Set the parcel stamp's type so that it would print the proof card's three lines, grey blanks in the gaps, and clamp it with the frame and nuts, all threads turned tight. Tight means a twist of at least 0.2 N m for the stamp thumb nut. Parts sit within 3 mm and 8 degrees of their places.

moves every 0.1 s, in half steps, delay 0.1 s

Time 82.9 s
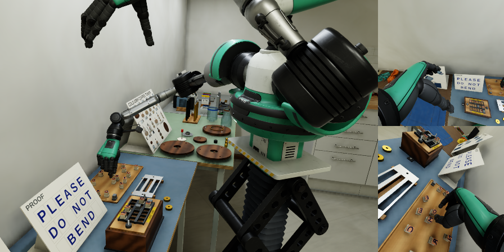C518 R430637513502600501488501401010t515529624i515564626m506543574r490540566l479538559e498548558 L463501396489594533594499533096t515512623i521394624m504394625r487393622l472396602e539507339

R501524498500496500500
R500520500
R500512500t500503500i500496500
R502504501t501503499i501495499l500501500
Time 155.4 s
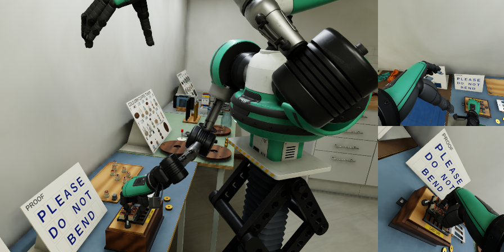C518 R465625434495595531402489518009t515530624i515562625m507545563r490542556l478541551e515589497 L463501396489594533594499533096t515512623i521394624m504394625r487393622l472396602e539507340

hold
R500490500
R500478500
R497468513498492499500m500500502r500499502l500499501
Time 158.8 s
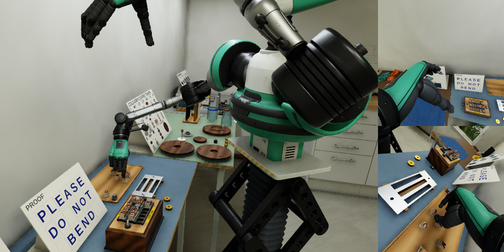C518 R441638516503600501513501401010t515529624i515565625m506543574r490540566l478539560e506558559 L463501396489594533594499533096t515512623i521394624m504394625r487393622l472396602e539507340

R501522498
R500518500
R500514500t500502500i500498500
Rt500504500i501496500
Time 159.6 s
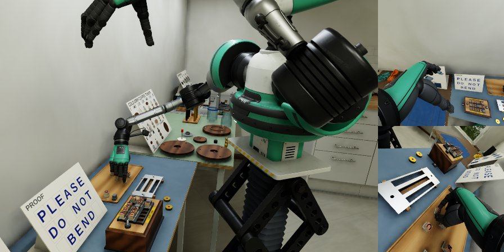C518 R441643515503600501513501401004t515533624i516561625m506543574r490540566l478539560e506561556 L463501396489594533594499533096t515512623i521394624m504394625r487393622l472396602e539507340

Rt501504498i501496498m500500499r500500499l501500499
Rt501509497i501492497m500500497r500500497l501500497
R500498500t501511497i501490497
R500486500t501510497m500500497r500500497l501500497
R501472498500502500500t501510497m500500497r500500497l501501497
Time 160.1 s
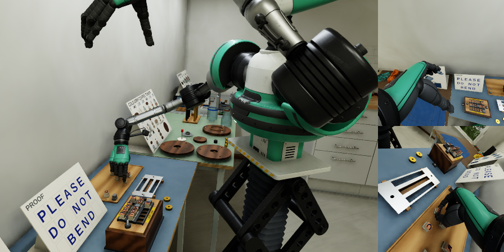C518 R441643515503600501513501401003t515534624i516560625m506544572r490540563l479539557e506561556 L463501396489594533594499533096t515512623i521394624m504394625r487393622l472396602e539507340

R502462488499508502500i502490497m500500497
R501458473499514502500m500500497r500500497l500500498
R502458446498526503500m500500497r500500497l500500498
R504462421496538502500
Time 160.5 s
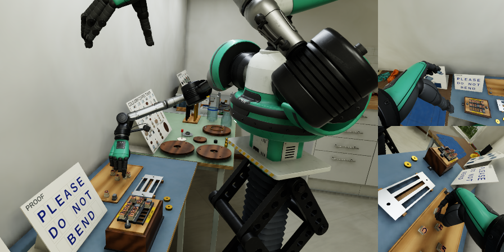C518 R441636513502600501508500400002t515535624i516560625m506544569r490540560l479540554e508557560 L463501396490594533594499533096t515512623i521394624m504394625r487393622l472396602e539507340

R508464409495546503500m500500497r500501498l500501498
R511464409493550505500
R520468414492554504500m500500497l500501499
R528470417490554503500m500501498r499501499l500501499e518498509
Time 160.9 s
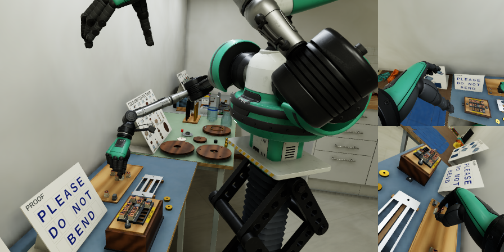C518 R443627492498600498471497404002t515535624i516560625m506544565r491541557l479540552e511551565 L463501396490594533594499533096t515512623i521394624m504394625r487393622l472396602e539507340

R531468422488556503500e534530499
R535468428486560504500e551562487
R538468436486562504500r500502499l500501500e571586469
R542468441486564504500e588604447
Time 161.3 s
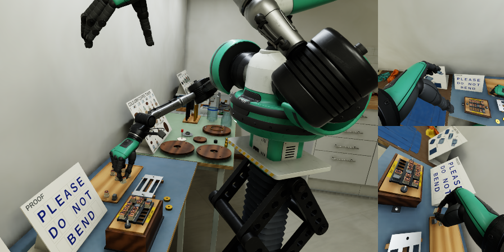C518 R449621477494599492439490422003t515535624i516560625m506545563r490541557l478541551e517558564 L463501396490594533594499533096t515512623i521394624m504394625r487393622l472396602e539507340

R545470446485568503500e599608423
R548474449483568502500e603602403
R550478447482566503500e604586389
R553486443480564502500e602568379
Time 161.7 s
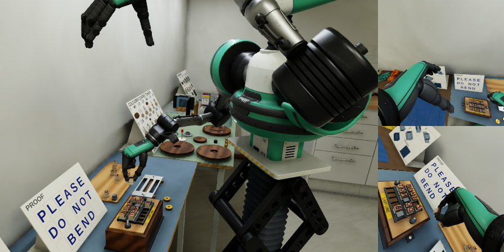C518 R458614464485598485410481462003t515535624i516560625m506545563r490543556l478542551e538580549 L463501396490594533594499533096t515512623i521394624m504394625r487393622l472396602e539507339

R551500439482558501500e590546380
R550512435483550499500e565526399
R543522440486536499500e532512434
R534526451490524500500e506508464
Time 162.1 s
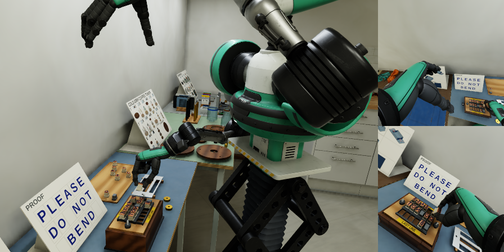C518 R469613451476595480403477506003t515535624i516560625m506545563r490543556l478542551e556590525 L463501396489594533594499533096t515512623i521394624m504394625r487393622l472396602e539507340

R521524468494514501500e491506485
R510518485497508500500e486504499
R504512495e484502508
Re483502509
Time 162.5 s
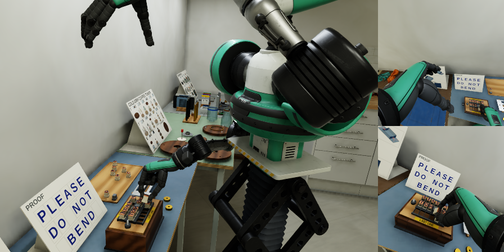C518 R473617444473594478405477521003t515535624i516560625m506545563r490543556l478542551e556591521 L463501396490594533594499533096t515512623i521394624m504394625r487393622l472396602e539507340

R500502500
hold
hold
hold
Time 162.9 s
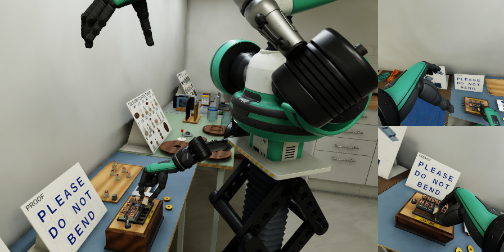C518 R474618444473594478405477521003t515535624i516560625m506545563r490543556l478542551e554591522 L463501396489594533594499533096t515512623i521394624m504394625r487393622l472396602e539507340

hold
R502508497497504498500e494500501
R502516497494508498500e491502498
R500520497496508499500e494502498
R500520497
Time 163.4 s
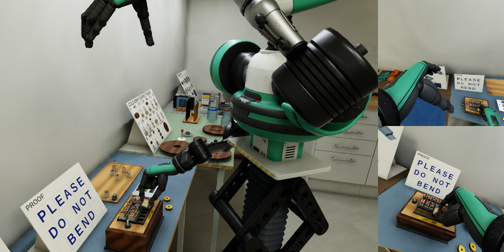C518 R474620443473593477405479525003t515535624i516560625m506545563r490543556l478542551e553592522 L463501396489594533594499533096t515512623i521394624m504394625r487393622l472396602e539507340

R501514498
R502510501
R503504505
R505502507503500500500
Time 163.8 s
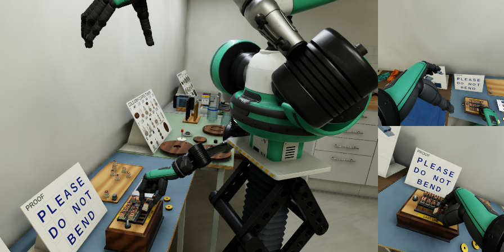C518 R474623443473593477406479525003t515535624i516560625m506545563r490543556l478542551e553592522 L463501396489594533594499533096t515512623i521394624m504394625r487393622l472396602e539507340

R500500500512500492500e477506490
R495502493521500483500e450512473
R493504489522500479500e441512468
R493504489519500479500e442508470
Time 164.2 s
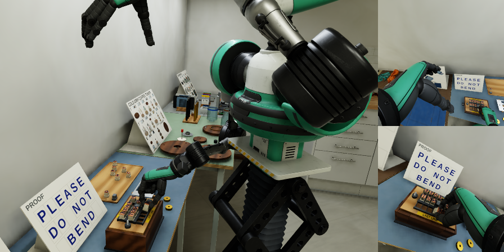C518 R474624443480597487404484524003t516535624i516560625m506545563r490543556l478542551e548593520 L463501396489594533594499533096t515512623i521394624m504394625r487393622l472396602e539507340

R495504493516500487500e456504478
R498502496511500493500e470502486
R500500497
hold
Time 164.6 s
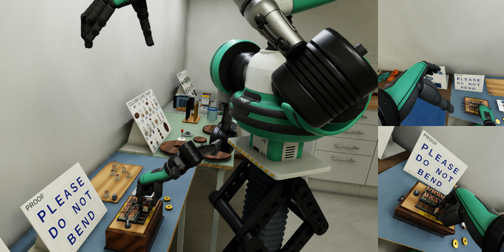C518 R473625442489599497403490523003t515535624i516560625m506545563r490543556l478542551e538594515 L463501396489594533594499533096t515512623i521394624m504394625r487393622l472396602e539507340

R500500500
hold
Rt502507498i501492497
Rt500502499i500497499
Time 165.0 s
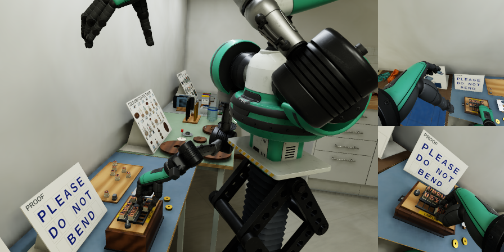C518 R473625442489599496403490523003t515535624i516560625m506545563r490543556l478542551e538594515 L463501396489594533594499533096t515512623i521394624m504394625r487393622l472396602e539507340

Rt500499500i500501500
Rt500499500
Rt500499500i500502500
Rt500498500i500502500
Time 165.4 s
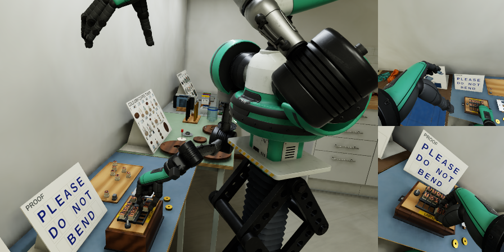C518 R473625442489599496403490523005t515533624i516561625m506545563r490543556l478542551e538594515 L463501396489594533594499533096t515512623i521394624m504394625r487393622l472396602e539507340

Ri500503500
hold
hold
R500500500i499503501
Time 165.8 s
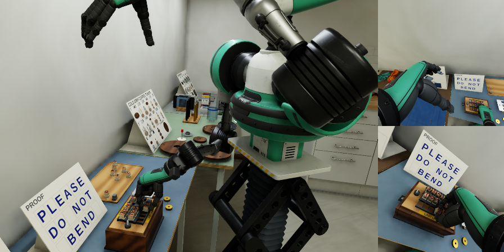C518 R474625442489599496403490523008t515531624i516562625m506545563r490543556l478542551e538594515 L463501396489594533594499533096t515512623i521394624m504394625r487393622l472396602e539507340

R503500500
hold
R503500500i500502500
R503498500
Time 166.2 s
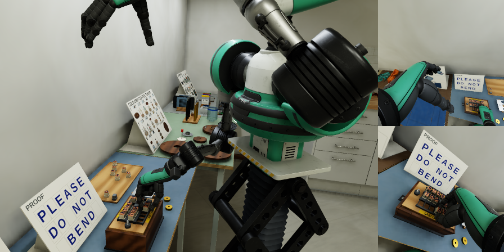C518 R474625442489599496403490523008t515531624i516564626m506545563r490543556l478542551e539594515 L463501396489594533594499533096t515512623i521394624m504394625r487393622l472396602e539507340

R503494500
R500484500502500501500t500499500i500499500m500499503r500499502l500499501
R498474503m500499505l500500503
R489468520500494500500m500499507r500498506l500499504
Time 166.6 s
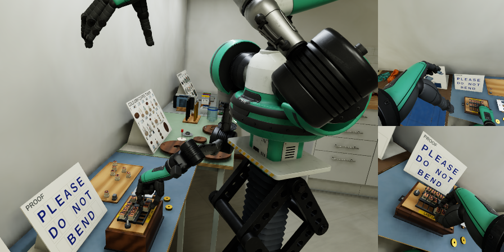C518 R474623442488599497403489522009t515531624i516565625m506544565r490542557l478542552e539594515 L463501396489594533594499533096t515512623i521394624m504394625r487393622l472396602e539507340

R479468542501486498500t500499500i499499500m500500504r500499504l501498506
R465478569504476498500m500500502e478480579
R453490591504468498500m500500502r500500502l500500502e475466608
R447496601504464498500r500500502l500500502e478450621
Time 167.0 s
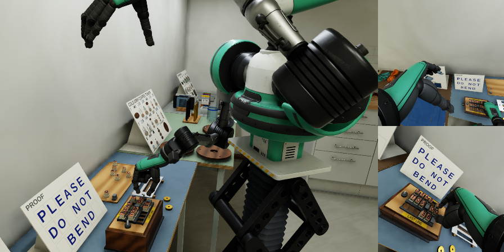C518 R469617453490599497401490509009t515530624i515564626m507543570r490541562l478540558e536592524 L463501396489594533594499533096t515512623i521394624m504394625r487393622l472396602e539507340

R446498603505464497500m500500502r500500502e480436622
R446502603504464498500m500500502r500500502l501499502e481420617
R446508603502464497500m500500502r500500502
R447514601502464497500m500500502
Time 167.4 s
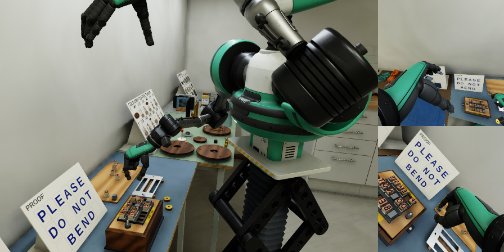C518 R457618476493600498402493482009t515530624i515564626m507543572r490541564l479539560e531579550 L463501396489594533594499533096t515512623i521394624m504394625r487393622l472396602e539507340

R447520601502464497500r500499501
R449526600502464497500
R448526597502466497500
R451526587501468498500
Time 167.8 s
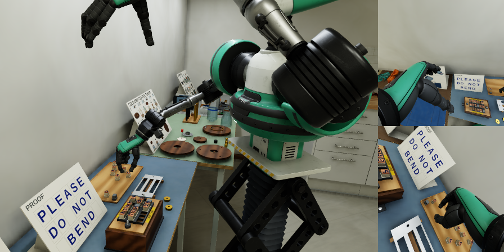C518 R446623498496600499411496455009t515530624i515564626m507543574r490540566l479539560e526556568 L463501396489594533594499533096t515512623i521394624m504394625r487393622l472396602e539507340

R455524579501470498500
R459522577501474498500
R461518574501476498500
R464518568502478497500
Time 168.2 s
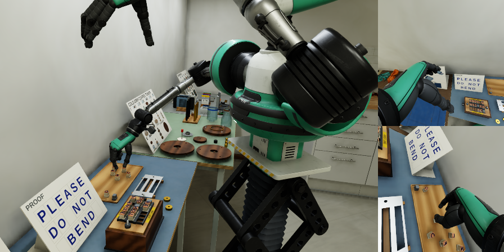C518 R437629516499600500422499437009t515530624i515564626m507543574r490540566l479539560e515537572 L463501396489594533594499534096t515512623i521394624m504394625r487393622l472396602e539507339

R464520568502476497500
R462524577501472498500
R463524575500470497500
R467522563500474497500
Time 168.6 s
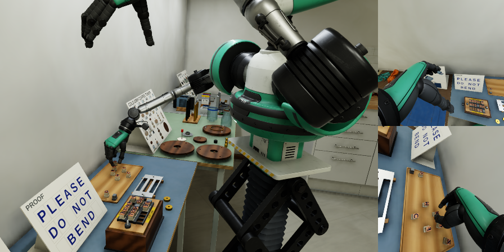C518 R428634533502600500437501422009t515530624i515564626m507543574r490540566l479539560e514550567 L463501396489594533594499533096t515512623i521394624m504394625r487393622l472396602e539507340

R475516547501482498500
R486510530503490500500
R492506517
R497502508
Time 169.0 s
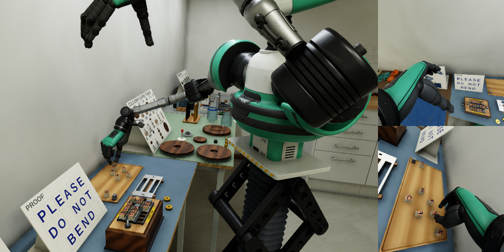C518 R424636540502600500445501417009t515530624i515564626m507543574r490540566l479539560e510555562 L463501396490594533594499533096t515512623i521394624m504394625r487393622l472396602e539507340

R500500503
R500500503
hold
hold
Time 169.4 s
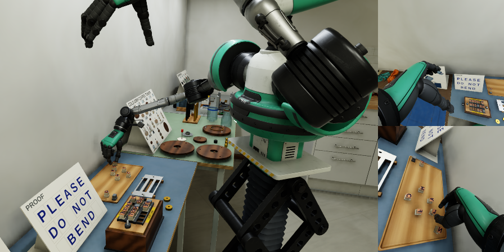C518 R424637541502600501445502417009t515530624i515564626m507543574r490540566l479539560e510556562 L463501396489594533594499533096t515512623i521394624m504394625r487393622l472396602e539507340

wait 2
R502508497
R505516494501500498500
R504522495
R501522498
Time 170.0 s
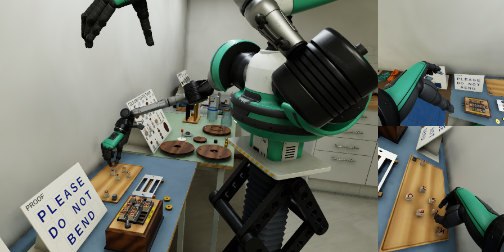C518 R424639540503600501445503417009t515530624i515564626m507543574r490540566l479539560e510557561 L463501396489594533594499533096t515512623i521394624m504394625r487393622l472396602e539507340

R500518497
R500512500t500502500i500497500
R500506500t500504500i501494500
hold
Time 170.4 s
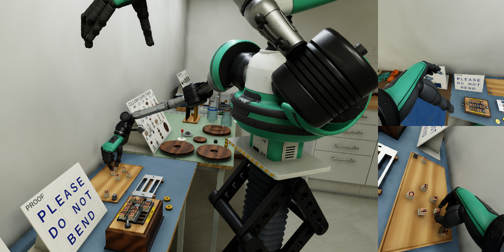C518 R424643540503600501445503417008t515531624i515563626m507543574r490540566l479539560e509559559 L463501396489594533594499533096t515512623i521394624m504394625r487393622l472396602e539507340

Rt500504500i501494500
Rt500501500i500497499
Rt501506498i501493497m500500499r500501499l500500498
Rt501510497i502490496m500500497r500500497
